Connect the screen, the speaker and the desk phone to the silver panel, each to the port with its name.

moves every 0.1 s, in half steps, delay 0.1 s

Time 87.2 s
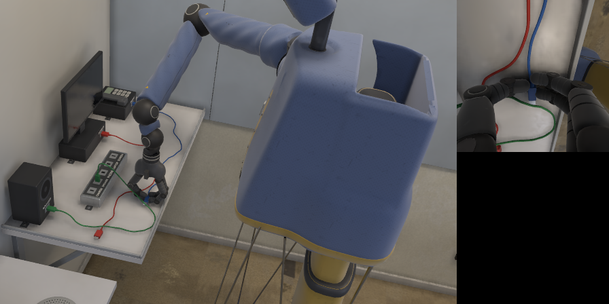C535 R469823624500600496598500479003t500484657i515504659m485515660e499682715

Rt500518489i500486492m500482491
Rt500516491i500489493m500484492
Rt500515492i500489494m500485493
R502494498t500517490i500487492m500483491
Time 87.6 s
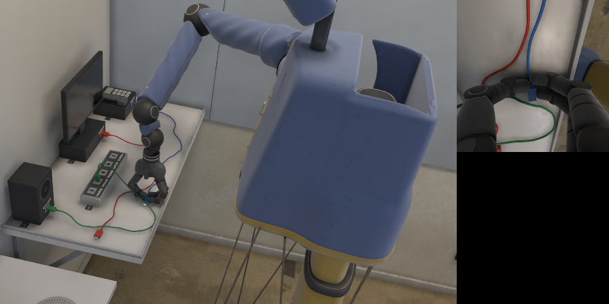C535 R469823624500600496598500479003t500484658i515504659m485515660e499682715

R502488498t500516491i500488493m500484492
R502480498
R502472498t500515491i500489493e503482505
R502462498e504474507
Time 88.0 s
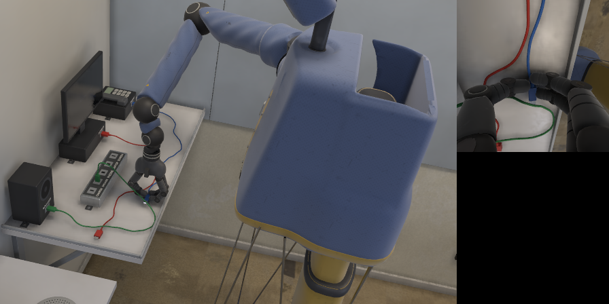C535 R469820625500600496598500479003t500484658i515504659m485515661e500681716

R499458496e504472507
R501470496
hold
hold
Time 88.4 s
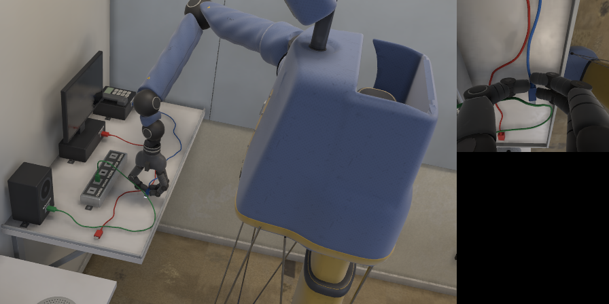C535 R469814624499600496598500479003t500484658i515504659m485515661e500676717

hold
hold
hold
R502498498
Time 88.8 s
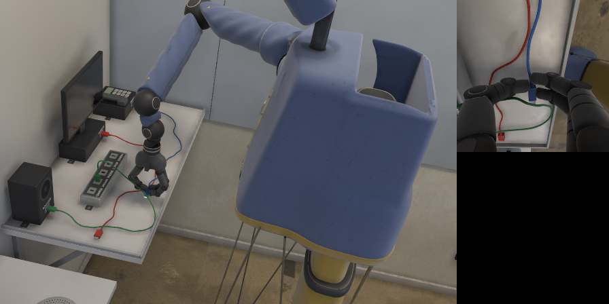C535 R469814624500600496598500479003t500484658i515504659m485515661e500676716

hold
hold
R503486514494512499500
R505470532489526498500
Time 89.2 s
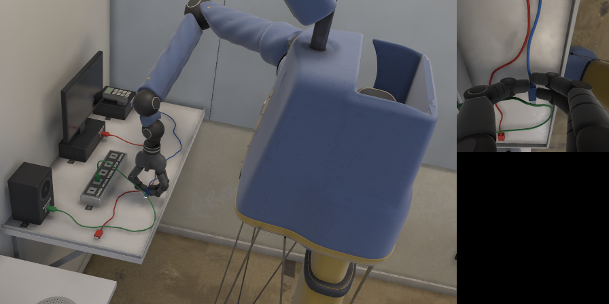C535 R469814625500600494597499476003t500484658i515504659m485515661e502676718

R509454551483538498500t500516491i500488493
R511448559479546497500t500515491
R508450556475552491500t500516491e622480563
R500456545475552487500e603482547
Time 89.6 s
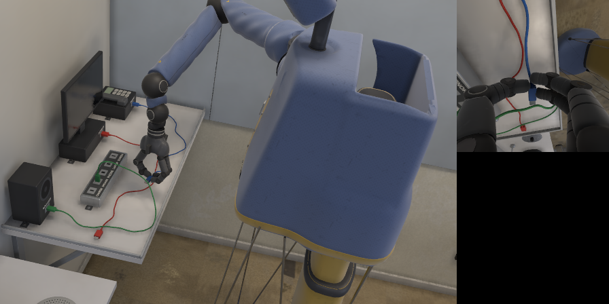C535 R471804637499598480584490447003t500484658i515504659m485515661e525671732

R492466528474550483500t500518489i500486491m500482490
R490474519475550481500t500520487i500484490m500480489
R487478515475550479500t500521486i500484489m500479488
R489478515475548479500
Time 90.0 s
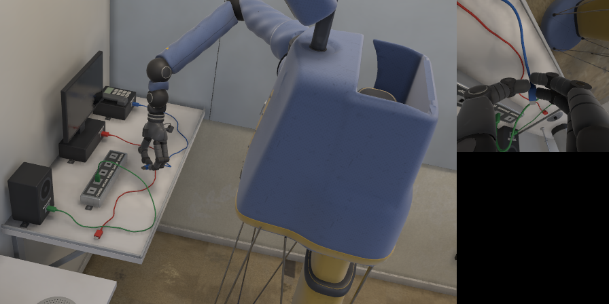C535 R468798641502593463557469424003t500484658i515503659m485515660e539670738

R488480513472548477500
R490480510474548477500e546508512
R488480511474548477500e537504510
R486484509474546473500e532510507
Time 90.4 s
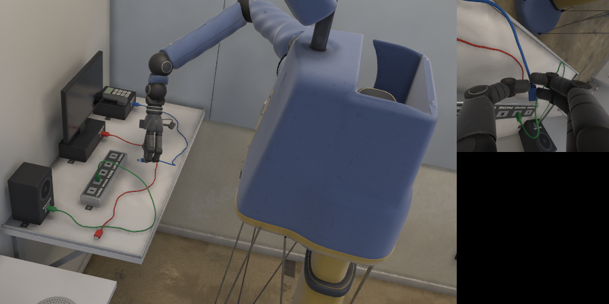C535 R466794644500584446521447418002t500484658i515503659m485515660e549672740

R485486505473544471500
R484488503475544469500
R482488504474542467500
R480490502474540465500
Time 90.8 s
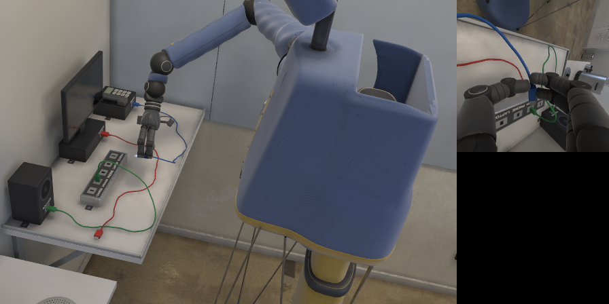C535 R462791645499572431481432429002t500484658i515503659m485515660e554675741

R481492498474538465500
R479494496473536463500
R479496496473534461500
R476498493473532459500e486530493
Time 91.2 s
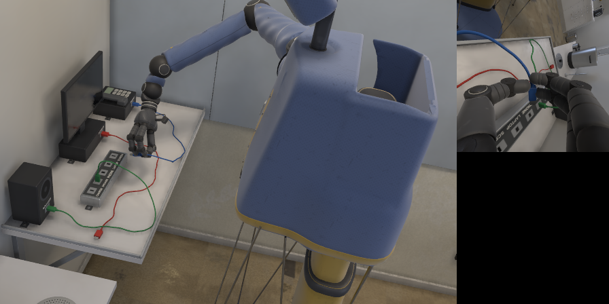C535 R457790645497558419445431452002t500484658i515503659m485515660e554681740

R476500493473530459500
R476500491472528457500
R477502491472528455500
R476500491470528457500
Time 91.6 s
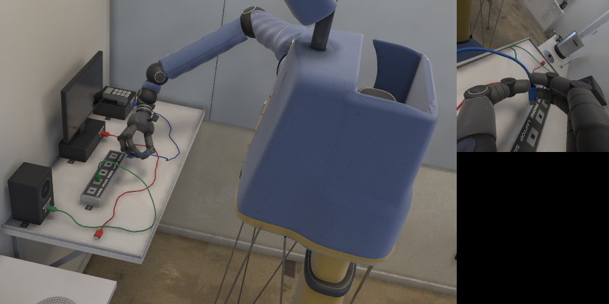C535 R451790643495542409418447479002t500484658i515503659m485515660e552689738

R472502492470528457500
R465502491472528455500
R450504495472524455500
R432506499470522455500
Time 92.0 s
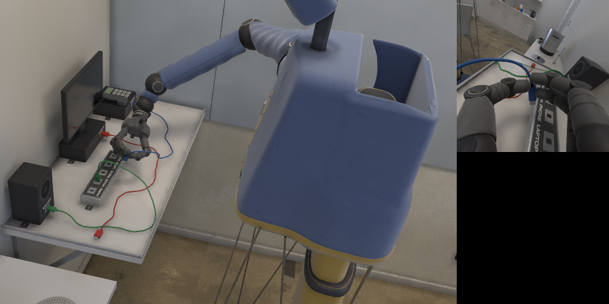C535 R445790642489527404404471502002t500484658i515503659m485515660e552698736

R414510500470516457500e446570461
R409516504475512460500
R430522497484508473500
R463528492491504486500
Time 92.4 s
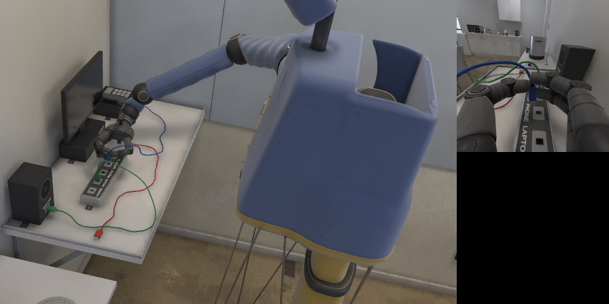C535 R427793643486512402401503515002t500484658i515503659m485515660e542712729

R488518490
R499508494t500520487i500485490m500480489
Rt500517490i500488492m500483491
R502498498500502500500t500515491i500489493m500484492
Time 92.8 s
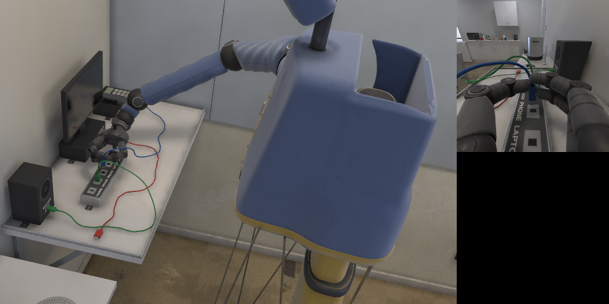C535 R424797642485510402401507515002t500484658i515503659m485515660e538717725

hold
hold
hold
hold
